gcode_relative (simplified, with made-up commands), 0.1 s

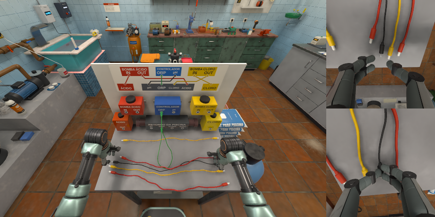R 388 -327 25, 0 -7 -100, 100 -7 0, 0, tips 0 -7 144, 12 9 146, -12 9 146. L 404 312 71, 0 7 -100, -100 7 1, 25, tips 0 22 146, 12 -20 147, -12 -20 146. Base. Head 0 46. Camera 133 1 762, 70 0 -72, 0 -100 0

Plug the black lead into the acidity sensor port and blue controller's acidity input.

T1 G91 G1 X0.8 Y-1.0 Z6.7 A0.0 B0.0 C0.0 S3.6
T1 M100 (thumb) 0.0 -5.0 1.0
T1 M100 (index) 0.0 4.8 0.9
T1 M100 (middle) 0.0 5.2 1.1
T2 G91 G1 X0.0 Y0.0 Z0.0 A0.0 B0.0 C0.0 S24.7
